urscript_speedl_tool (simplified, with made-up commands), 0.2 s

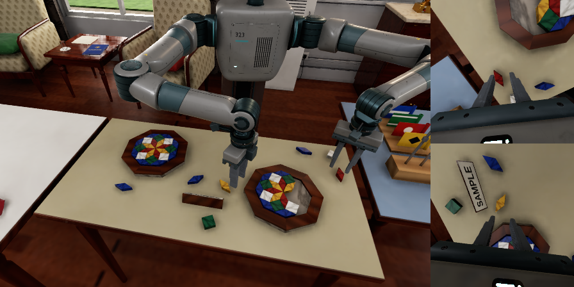R 78 628 504, 0 100 0, 56 0 83, 40. L 443 632 564, -1 100 -1, -84 0 54, 40. Base. Camera 695, 0 68 73, 100 -1 0

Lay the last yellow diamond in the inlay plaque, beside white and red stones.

right: speedl(in_tool([0.100, -0.029, 0.020, 0.00, 0.00, 0.00]), a=5)
right: rq_move(175)
left: speedl(in_tool([-0.047, -0.036, 0.015, 0.00, 0.00, 0.00]), a=5)
left: rq_move(175)
set_base([0.000, 0.000, 0.00])
